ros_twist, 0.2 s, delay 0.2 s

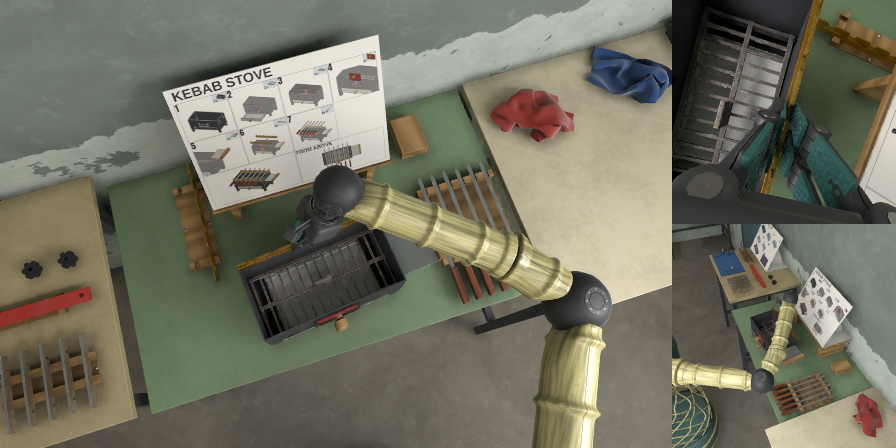R 819 -161 191, 2 34 -94, 100 -4 1, 9. Base. Camera 540 -104 1221, 26 -13 -96, -43 -90 0

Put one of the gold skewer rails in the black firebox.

twist: {linear: {x: -0.010, y: -0.009, z: -0.005}, angular: {x: 0.00, y: 0.00, z: 0.00}}
gripper: {position: 0.000}
cmd_vel: {linear: {x: 0.000, y: 0.000}, angular: {z: 0.00}}
